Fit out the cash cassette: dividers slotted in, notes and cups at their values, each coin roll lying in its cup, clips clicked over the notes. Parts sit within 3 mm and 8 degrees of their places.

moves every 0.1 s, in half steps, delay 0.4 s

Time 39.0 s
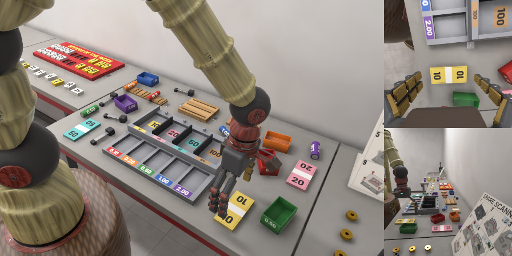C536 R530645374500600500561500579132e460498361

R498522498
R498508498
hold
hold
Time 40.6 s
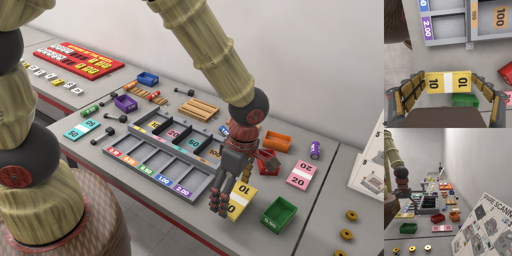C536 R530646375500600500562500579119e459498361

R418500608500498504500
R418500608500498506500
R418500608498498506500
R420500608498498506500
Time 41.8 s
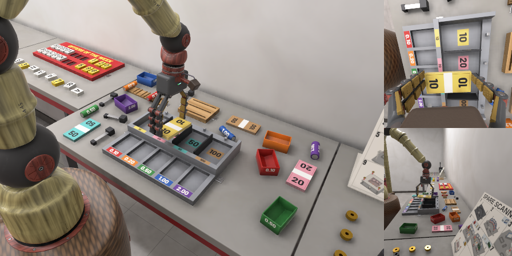C536 R484635440495599490558511580120e442495383

R483538515
R496522500
hold
hold
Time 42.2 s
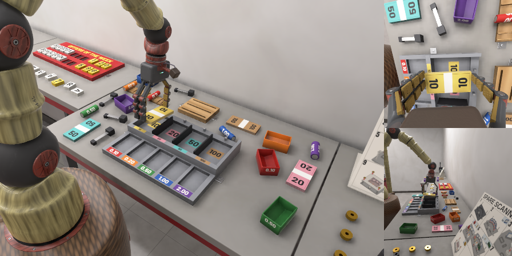C536 R469639460493599488557514581120e441500397

R498498498
hold
hold
R500496496
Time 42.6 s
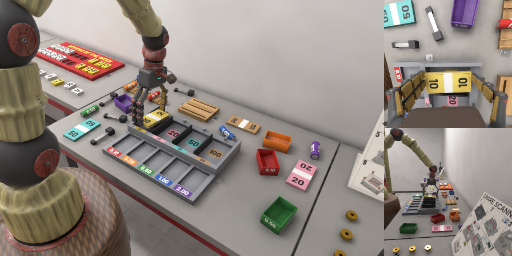C536 R467645463491599489557514581120e442503401

hold
R500496496
hold
hold
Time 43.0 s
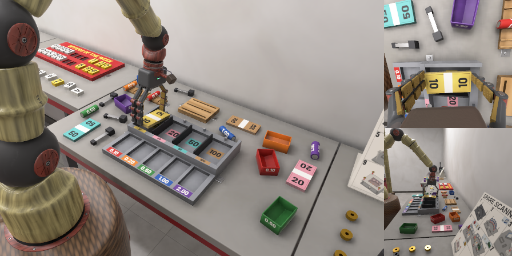C536 R467645463491599488557514581120e442503402

R500502498500500498500
R500510498
R500512498
R500510498
R500504496
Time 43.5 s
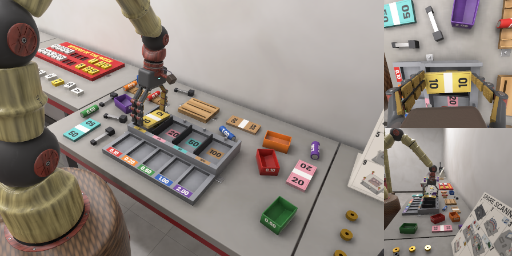C536 R467645463491599488557514581120e442503402

hold
hold
hold
R500498498500500500511
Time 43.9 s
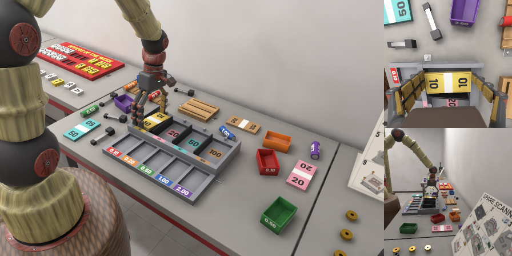C536 R467648463492599488557514581120e443504403

hold
hold
hold
hold
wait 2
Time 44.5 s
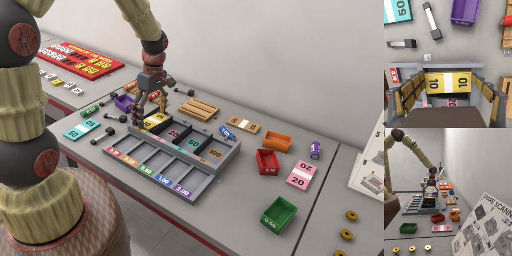C536 R467648463492599489557514581120e442504403

hold
hold
R500480498504500498500
R498458498508500495500
R490426497513500491500
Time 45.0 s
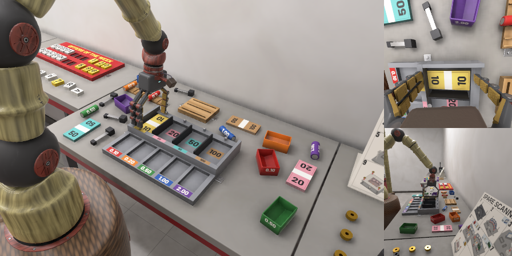C536 R467649463492599488557514581131e443504403

R476410496515500489500
R437430493513498491500
R397466490
R375492489500498500500
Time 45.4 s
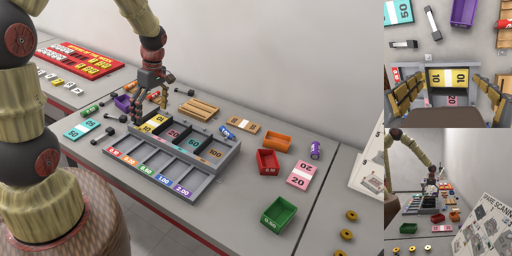C536 R467643463495600492557510582131e441502400

R371500490
R371502488500496502500
R369500486
R369502486500498504500
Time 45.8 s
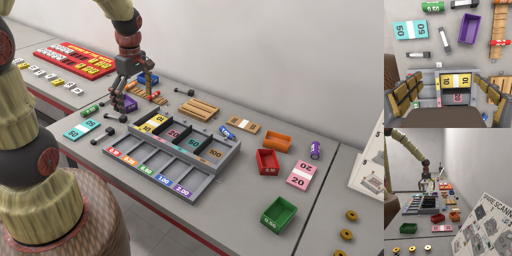C536 R452631461501600500556499583131e430494385

R375510485498498504500
R397536490
R423558492498498504500
R455560493
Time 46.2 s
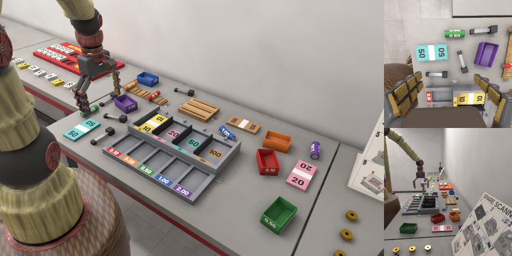C536 R424632459502600500555499583131e422493381

R482546495
R498524496
R500506496
hold
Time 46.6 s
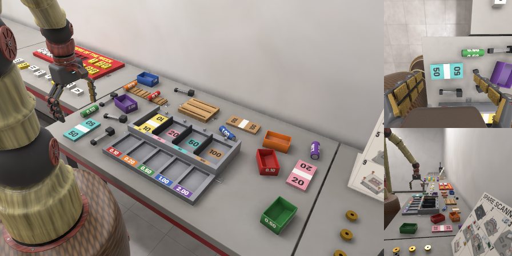C536 R404640458501600499554500584131e416495385

hold
R500510500
R502524500
R502540500
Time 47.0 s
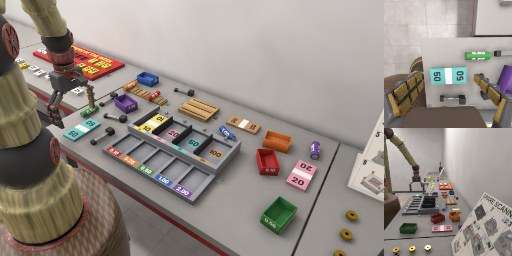C536 R404645458500600499554501584131e415497389

R500546498502500500483
R500538496
R500522498
R500508498
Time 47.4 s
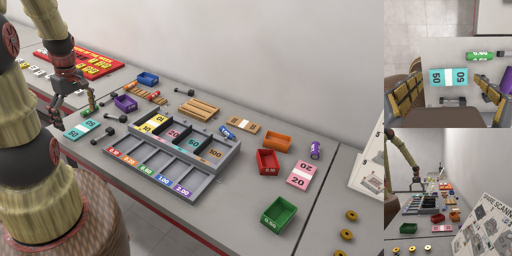C536 R404649458500600499554501584131e414498392

hold
hold
hold
hold
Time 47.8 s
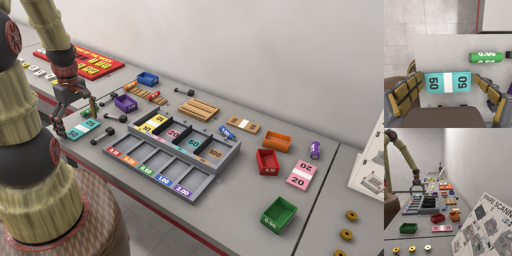C536 R404656458500600500554500584128e414502397

R500496498500500500493
R500496498500500500504
hold
hold
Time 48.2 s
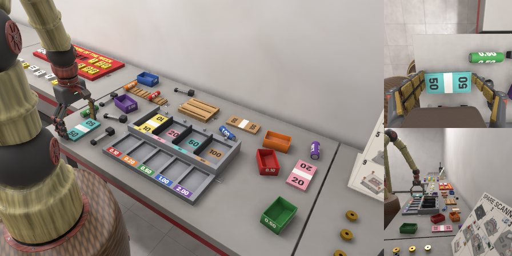C536 R404657458500600500554500584120e413502397

R498482496
R498462496
R500432498
R506410496
R533410490498500500500
R567428483496500500500
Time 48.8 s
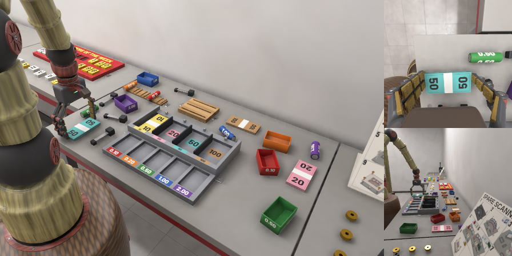C536 R404655458500600500554500584119e414501397

R599460479496502502500
R618486475496502500500
R626500473494502500500
R626500473494502498500
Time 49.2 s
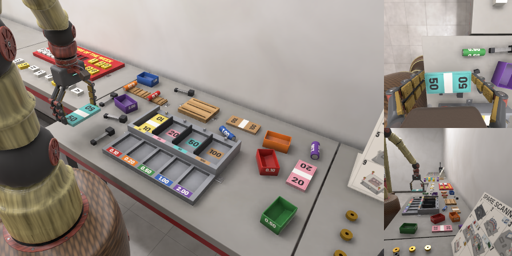C536 R408638457499600500554501584120e416495385

R626500471496502498500
R626500471496502498500
R628500470494502498500
R628500470494502498500
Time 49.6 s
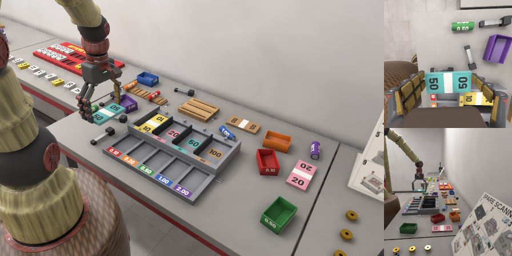C536 R430635453496600497554505584120e423493380

R626500471494502500500
R626498471
R626498471496502498500
R624502471494502498500
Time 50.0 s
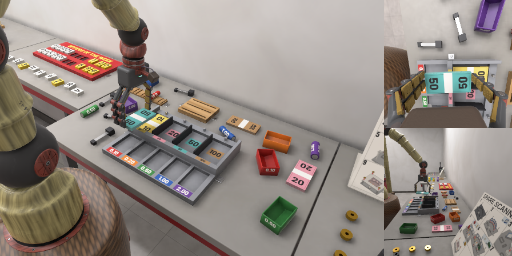C536 R460635447494600493555509583120e431494381

R610520474494500500500
R591536479
R553542486
R519536493
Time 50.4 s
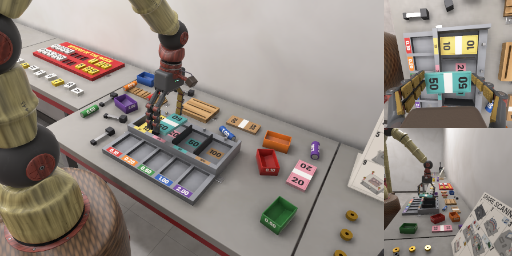C536 R486635441492599491556512582120e442496385

R500522496
hold
R500498498500502500500
hold
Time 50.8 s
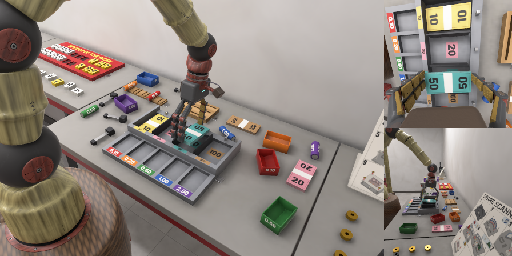C536 R502643438491599489556515581119e455501390

R502498498500500500500
R500498498
R500502500
R500510500
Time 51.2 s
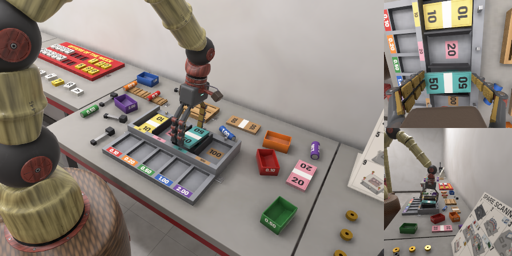C536 R502645438492599488557514581120e456503391

R500514500
R500512498
R498504498
hold
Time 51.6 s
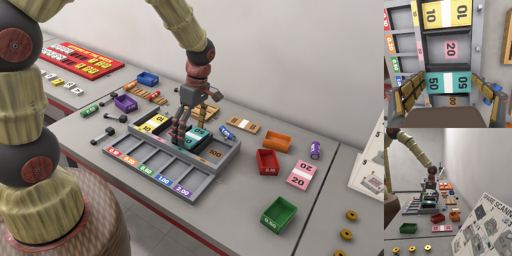C536 R502646438492599488557514581120e456503392

hold
hold
R500498498500500500511
hold
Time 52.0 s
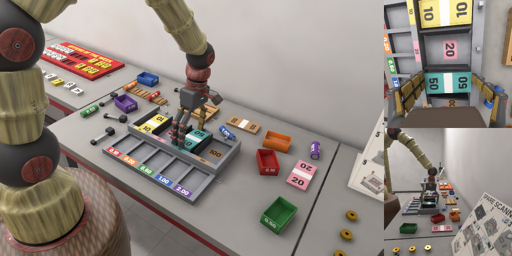C536 R502648438492599489557514581120e457504393

hold
hold
hold
hold
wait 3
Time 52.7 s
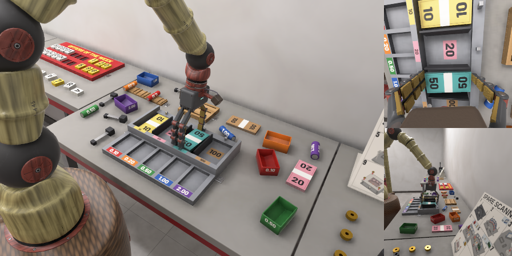C536 R502649439492599489557513581122e457504393

hold
R500480496502500498500
R500458498508500495500
R506426502513506491500
R519410509515516489500
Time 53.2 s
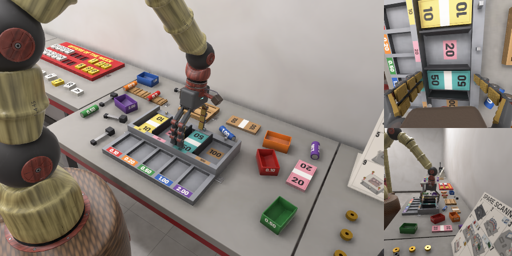C536 R502649439492599489557514581131e457504393

R553430532511542491500
R586466556506570496500
R608494570502586500500
R612502572500588500500
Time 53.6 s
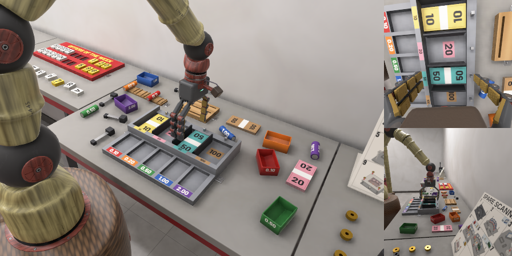C536 R503638439497600495560505580131e452500387

R607500568500588500500
R603496565502590498500
R603500565502588498500
R601512563502584498500
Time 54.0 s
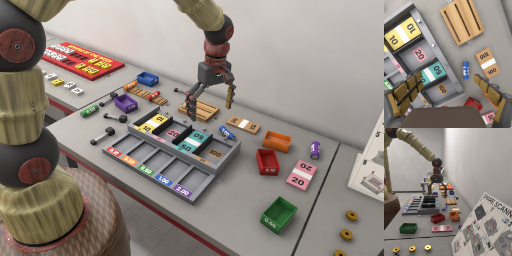C536 R522632452499600500592501540131e458501390

R584540552502568498500
R561562538502550498500
R532560520502528498500
R510542505502510496500
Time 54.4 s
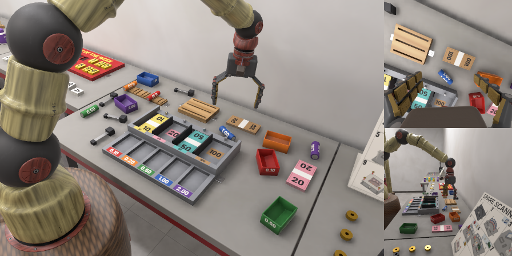C536 R544632466498600500597501476131e473513402

R498520496
hold
hold
hold
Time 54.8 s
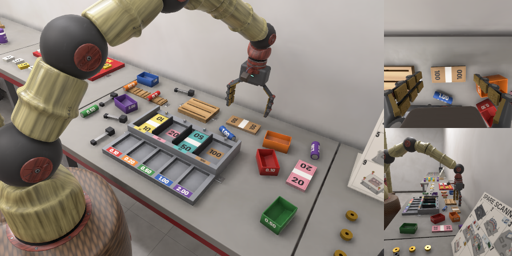C536 R556644474499600500584501446131e485527410

R502510500
R502522500
R500538498
R500544498500500500483
